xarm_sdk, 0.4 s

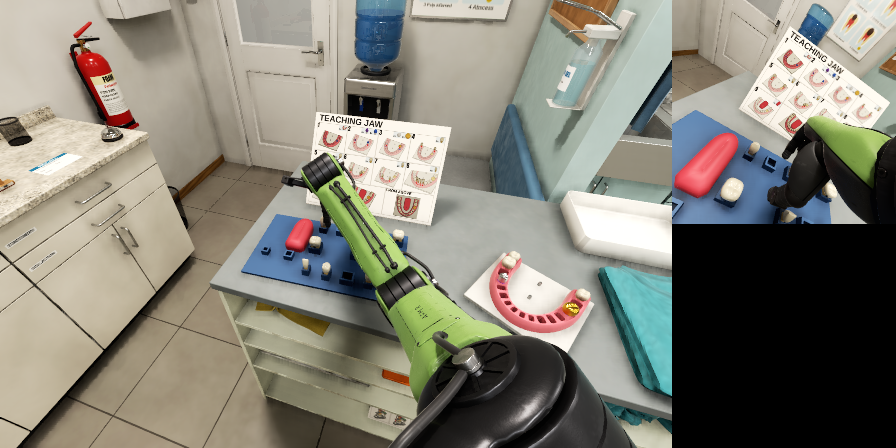R 583 -465 131, 1 1 -100, 49 -87 0, 29, tips 15 16 124, 15 77 126, 6 43 74, -10 40 66. Base. Head -42 42. Camera 113 -56 661, 55 -50 -67, -67 -74 0
arm.set_servo_cartesian([583.0, -465.3, 131.5, -179.8, -0.9, 29.0])
arm.set_gripper_position(259)
arm.move_thumb(15.4, 16.0, 124.5)
arm.move_index(15.2, 77.0, 125.9)
arm.move_middle(6.5, 43.4, 74.2)
arm.move_ring(-10.2, 40.5, 65.9)
base.move(0.0, 0.0, 0.0)
head.move(-41.9, 42.0)

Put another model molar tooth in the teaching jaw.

arm.set_servo_cartesian([581.7, -466.2, 130.6, -179.9, -0.8, 29.0])
arm.set_gripper_position(257)
arm.move_thumb(15.5, 15.6, 124.5)
arm.move_index(15.2, 76.9, 125.8)
arm.move_middle(5.7, 43.5, 73.5)
arm.move_ring(-10.2, 40.5, 66.0)
base.move(-6.1, -0.2, 4.8)
